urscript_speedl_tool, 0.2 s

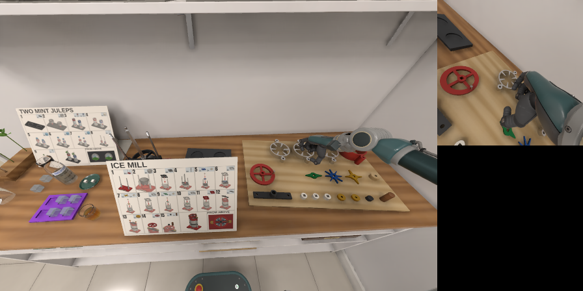R 375 485 404, -12 99 -1, -29 -3 96, 27, tips 16 18 107, 16 76 108, 6 43 74, -10 40 66, -21 39 59. Base. Head -3 46. Camera 631, 0 72 69, 100 0 0

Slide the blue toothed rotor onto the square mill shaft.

speedl(in_tool([-0.202, -0.098, 0.064, -0.01, -0.02, -0.07]), a=5)
rq_move(184)
set_thumb([0.000, 0.000, 0.000])
set_index([0.000, 0.000, 0.000])
set_middle([0.000, 0.000, 0.000])
set_ring([0.000, 0.000, 0.000])
set_little([0.000, 0.000, 0.000])
set_base([0.000, 0.000, 0.00])
set_head([0.00, 0.00])
